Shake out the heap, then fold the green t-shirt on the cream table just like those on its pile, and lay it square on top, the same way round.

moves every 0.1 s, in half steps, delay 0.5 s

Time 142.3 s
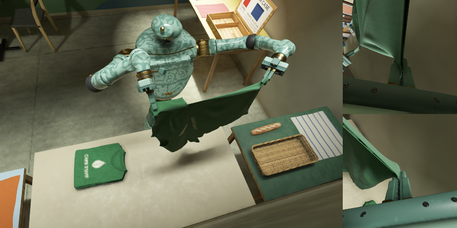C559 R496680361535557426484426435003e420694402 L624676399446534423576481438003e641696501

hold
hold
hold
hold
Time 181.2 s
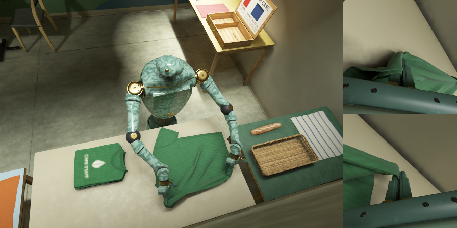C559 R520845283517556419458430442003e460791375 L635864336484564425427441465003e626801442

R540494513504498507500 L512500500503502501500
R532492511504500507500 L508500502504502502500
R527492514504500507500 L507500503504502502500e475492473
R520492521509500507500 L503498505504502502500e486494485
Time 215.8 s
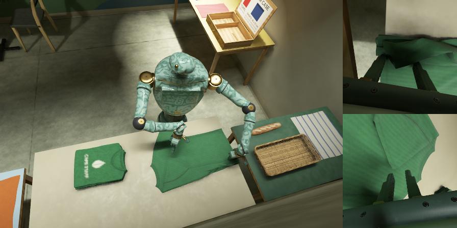C559 R528849373482582446468443424024e469784396 L649870368500600500401500484058e659784433

hold
hold
hold
hold
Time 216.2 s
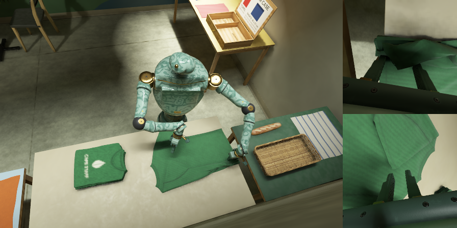C559 R528849373482582446468443424024e469784396 L649871368500600500401500484058e659785433

hold
hold
L501494502
L501492502500500500490
L500494500500500500490
L498496501500500500490
L498498501500500500490
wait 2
L500498500500500500490
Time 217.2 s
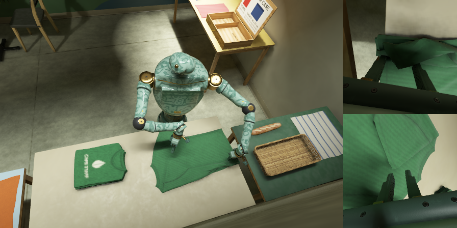C559 R528849373482582446468443424024e469784396 L649871368500600500401500483056e659785433

L500498500500500500490
L500498500500500500494
hold
hold
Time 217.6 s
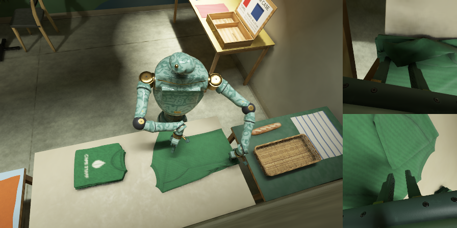C559 R528849373482582446468443424024e469784396 L649870368500600500401500483038e659785433

hold
L498500501500500500490
L498500501500500500490
L501500502500500500497
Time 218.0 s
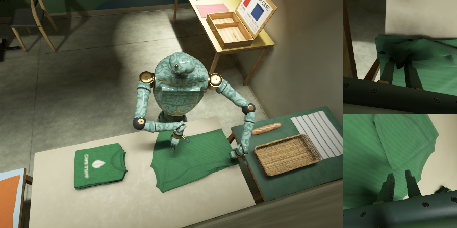C559 R528849373482582446468443424024e469784396 L649870368500600500401500483022e659785433

hold
hold
L498498501500500500495
hold
hold
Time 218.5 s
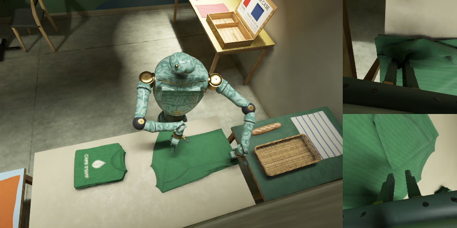C559 R528849373482582446468443424024e469784396 L649870368500600500401500483012e659785433

hold
hold
hold
L501498502500504500500
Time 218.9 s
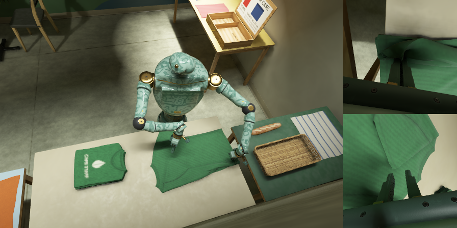C559 R528849373482582446468443424024e469784396 L649870368500600500401500483003e659785433

L502498503500506500500
L502494508500512500500
L503492512500518500500
L505492516500522500500
L505492516500526500500
L506494517498526501500
L504496519498526501500
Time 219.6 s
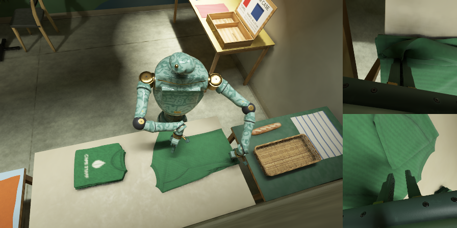C559 R528849373482582446468443424024e469784396 L649870369500600500401500486003e659784433

L505498520500526500500
L505500520500524500500
L505500520500524500500
L506502522500524500500
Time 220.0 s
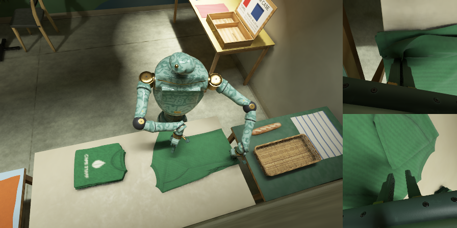C559 R528849373482582446468443424024e469784396 L650869371500600500400500501003e661783436

L505502520500522500500
L504502519500518500500
L503500512500514500500
L502500508500508500500
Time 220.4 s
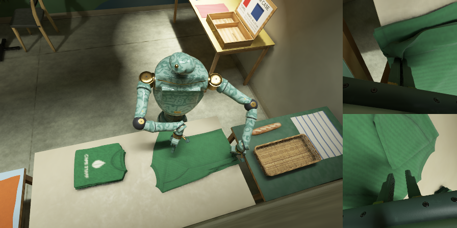C559 R528849373482582446468443424024e469784396 L651868375500600500402500520003e664782439

L500500504502504499500
hold
L500498500500500500500
hold
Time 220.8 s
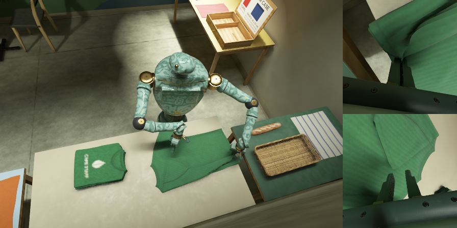C559 R528849373482582446468443424024e469784396 L652869379500600500406500535003e666781443

hold
hold
hold
hold
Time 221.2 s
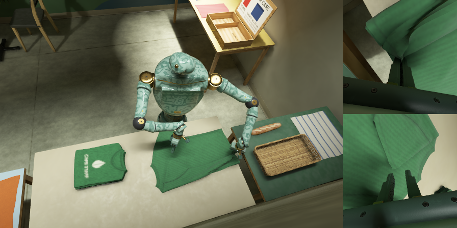C559 R528849373482582446468443424024e469784396 L653869380500600500408500539003e666781443

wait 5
L499500505
L498500513
L499500517
L499500517
L498500515
L497500514500500500517
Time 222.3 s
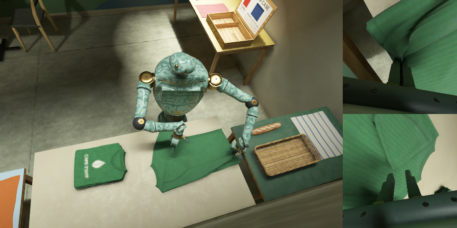C559 R528849373482582446468443424024e469784396 L653869380500600500408500538003e666781443

L499500510
hold
hold
L499500498500500500515
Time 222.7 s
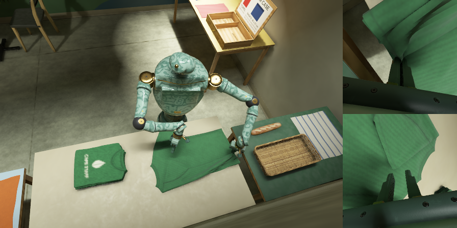C559 R528849373482582446468443424024e469784396 L652869383500600500408500538003e667781445

L500498500
L498494501500500500515
L498486501
L500476500
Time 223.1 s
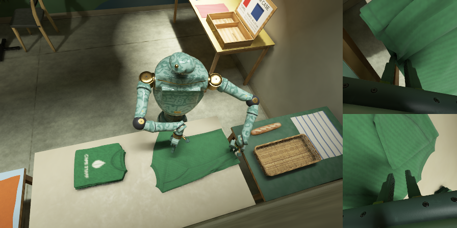C559 R528849373482582446468443424024e469784396 L652869385500600500408500538020e668780447

L498462497500492500500
L495450491500484500500
L493440488500478500500
L490432483500474500500
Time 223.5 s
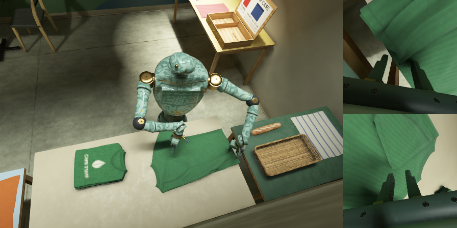C559 R528849373482582446468443424024e469784396 L652869385500600500408500538050e668780447

L487428478500470500500
L485430474500468500500
L484438473501468502500
L484448473503468501500
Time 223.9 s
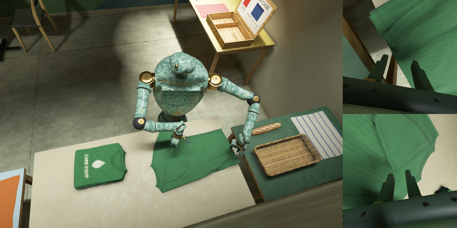C559 R528849373482582446468443424024e469784396 L651860384500600500405500531050e668778448

L486462476502472499500
L489472481500480500500
L495486491500488500500
L498494497
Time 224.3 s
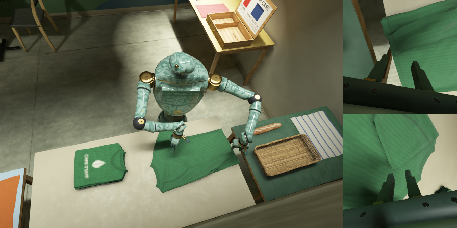C559 R528849373482582446468443424024e469784396 L649847380500600499401500512050e669774447

hold
hold
L500500500500496500500
L502502499500492500500
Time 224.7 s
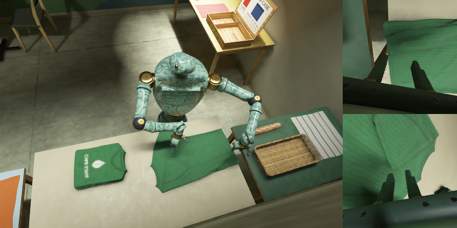C559 R528849373482582446468443424024e469784396 L646838374499600500400499492050e667772443

L503502498500482500500
L502504496500474500500
L504504495500468500500
L506506494500464500500e497498495
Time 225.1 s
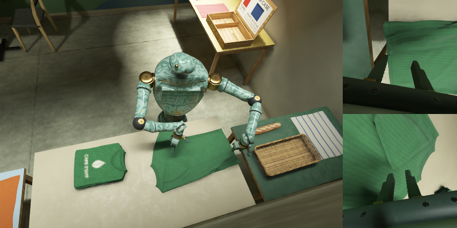C559 R528849373482582446468443424024e469784396 L646838374500600500400500490050e666772442

L507506491500460500500
L507504491500460500500
L505506492500460500500
L505506492499462498500
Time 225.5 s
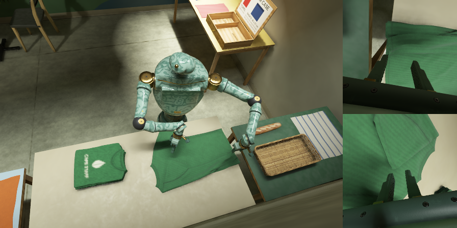C559 R528849373482582446468443424024e469784396 L646839373500600500403500476050e666772442

L507504491499462498500
L508504493498460501500
L506506494498460501500
L506506494500460500500
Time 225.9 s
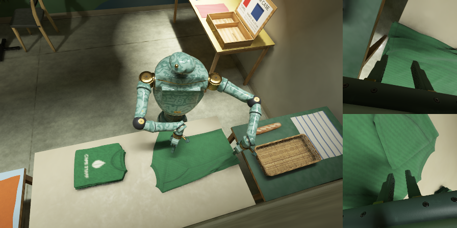C559 R528849373482582446468443424024e469784396 L648840371499600501412500452050e665773440

L505504492500462500500
L505506492500462500500
L505506492500462500500
L505506492500460500500
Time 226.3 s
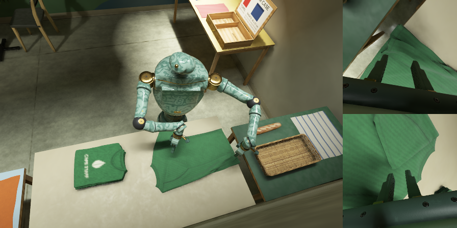C559 R528849373482582446468443424024e469784396 L649842370499600500432499426050e665774439

L507504491500460500500
L507504491500462500500
L505506492499462498500
L505506492499462498500
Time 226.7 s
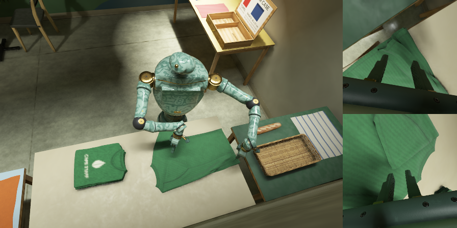C559 R528849373482582446468443424024e469784396 L651843368500600500456500410050e664775438

L506506494500460500500
L508506493500460500500
L505504492500466500500
L503502493500470500500
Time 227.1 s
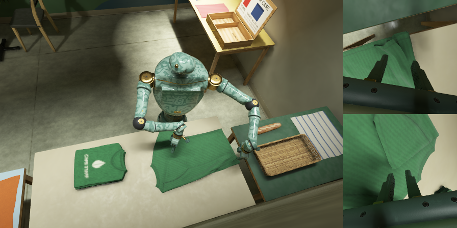C559 R528849373482582446468443424024e469784396 L652844366499600500484500401050e663777437

L502502496500478500500
L502502499500486500500
hold
hold
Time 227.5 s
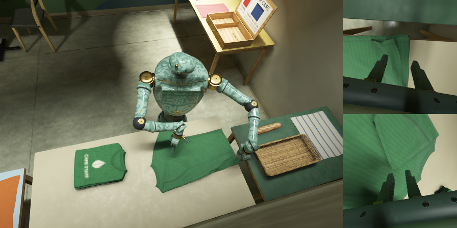C559 R528849373482582446468443424024e469784396 L653846364500600500513500401050e662778435

hold
hold
hold
L501498502
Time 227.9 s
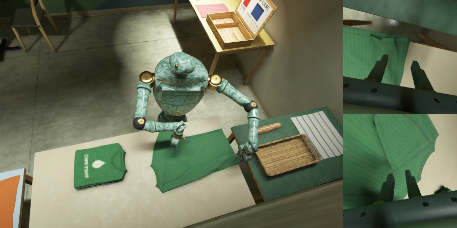C559 R528849373482582446468443424024e469784396 L654846363500600500526500403050e661779434

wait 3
L499498503500504500500
L500500504500510500500
L500500507500518500500
L499502510500524500500
L497504511500532500500
L498506513500536500500
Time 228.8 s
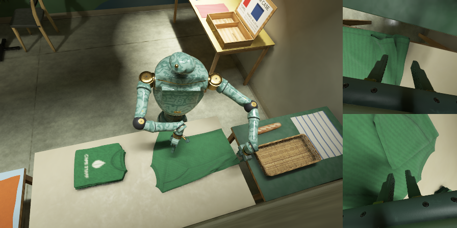C559 R528849373482582446468443424024e469784396 L654846363500600500526500403050e661779434

L498504513500538500500
L498504513500538500500
L498506513500538500500
L498506513500538500500
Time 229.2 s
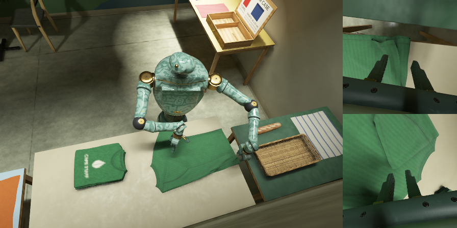C559 R528849373482582446468443424024e469784396 L654847365500600500512500401050e662779435

L498506513500538500500
L498506513500538500500
L499508514500538500500
L498508513500540500500
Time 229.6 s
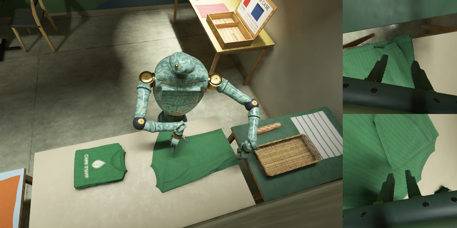C559 R528849373482582446468443424024e469784396 L653848367500600500484500401050e663779437

L498508513500538500500
L498508513500538500500
L498508513500538500500
L498508513500538500500
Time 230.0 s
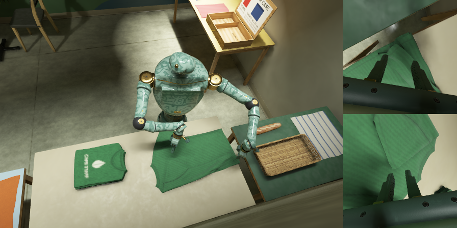C559 R528849373482582446468443424024e469784396 L653850370500600500457500410050e664778439

L498510513500538500500
L498510513498538501500
L498510513500538500500e505492509
L498510513500538500500
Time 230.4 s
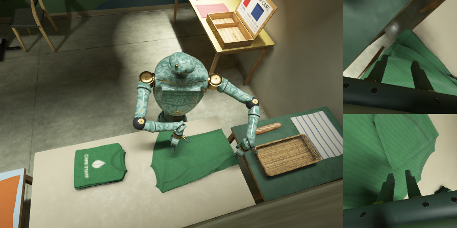C559 R528849373482582446468443424024e469784396 L653852373500600500433500426050e665778441

L497508511500538500500
L498510513500538500500
L498510513500538500500
L497512511500538500500
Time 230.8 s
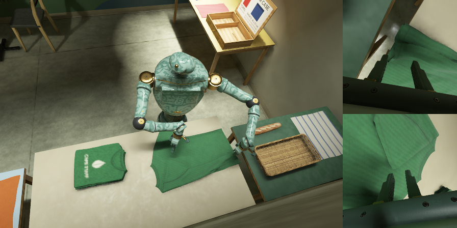C559 R528849373482582446468443424024e469784396 L652854375500600500417500444050e666778443

L497514511500538500500
L498514513500538500500
L498514513500538500500
L498514513500538500500
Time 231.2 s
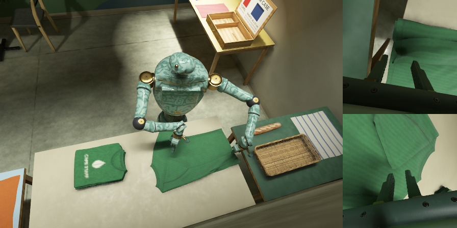C559 R528849373482582446468443424024e469784396 L652856377500600500404500473050e667778444

L497514511500538500500
L497514511500536500500
L497512511500534500500
L499512510500530500500
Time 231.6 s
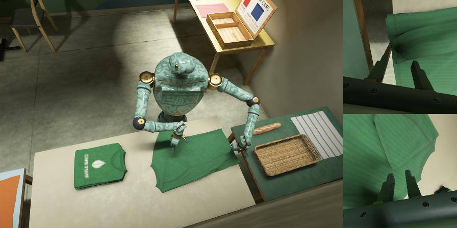C559 R528849373482582446468443424024e469784396 L652859380500600500400500501050e667778445

L499508505500522500500
L499504503500512500500
L499502503
L499500503
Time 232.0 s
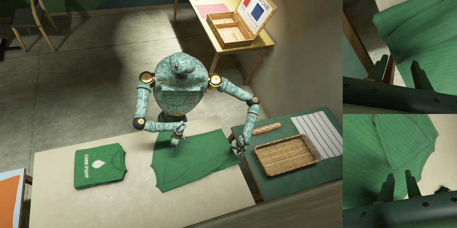C559 R528849373482582446468443424024e469784396 L651863382500600500404500528050e667779446

hold
hold
hold
L500500500
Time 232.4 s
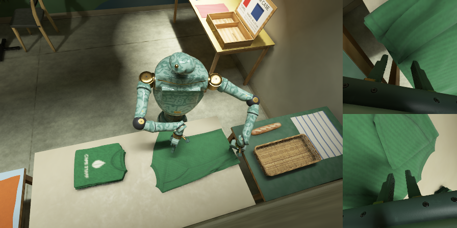C559 R528849373482582446468443424024e469784396 L651864383500600500409500541050e668779446

L500502500
L498506501
L498510501
L500510500
L500510500
L500510500
L498512501
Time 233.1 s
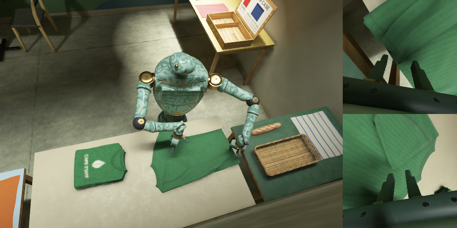C559 R528849373482582446468443424024e469784396 L651865383500600500409500541050e668779446

L498512501
L500510500
L500508500
L500506500
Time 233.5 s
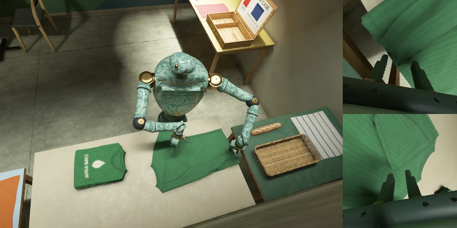C559 R528849373482582446468443424024e469784396 L651867383500600500409500541050e667780446

L499504503
hold
hold
L500498500
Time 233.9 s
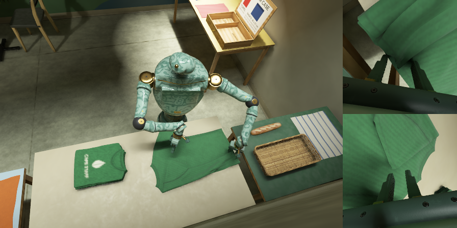C559 R528849373482582446468443424024e469784396 L651870383500600500409500541050e667781445

hold
L500498500498502501486
hold
L500498500500500500500
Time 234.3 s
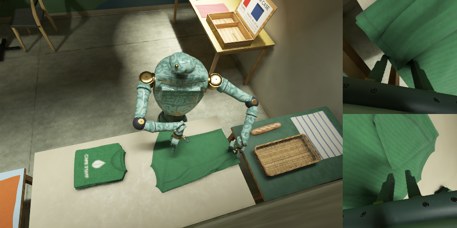C559 R528849373482582446468443424024e469784396 L651871383500600500409500541050e666782445

L500498500500500500486
hold
hold
L498500501500500500490
L498500501500500500490
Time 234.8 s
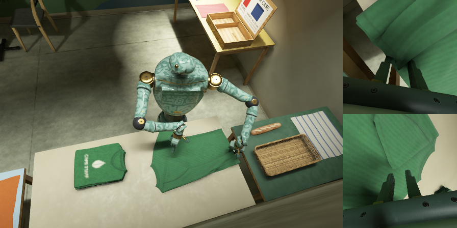C559 R528849373482582446468443424024e469784396 L651871383500600500409500542036e667782445

L500498500500500500497
L501498502
hold
hold
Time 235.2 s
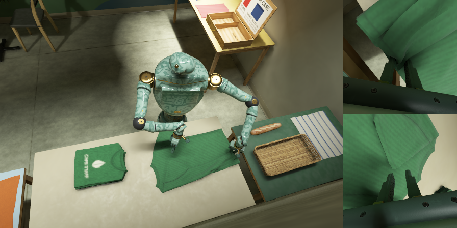C559 R528849373482582446468443424024e469784396 L651870383500600500409500542022e667782445

L500500500500500500495
hold
hold
hold
hold
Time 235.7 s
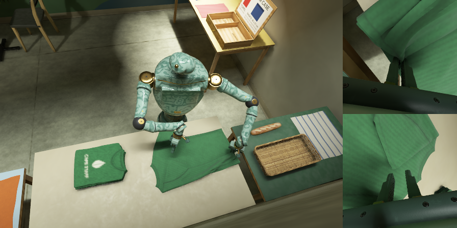C559 R528849373482582446468443424024e469784396 L651870383500600500409500542008e667782445

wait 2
L501490497
L502478492
L506466483
L509458472
L508460467
L508468470501500497500
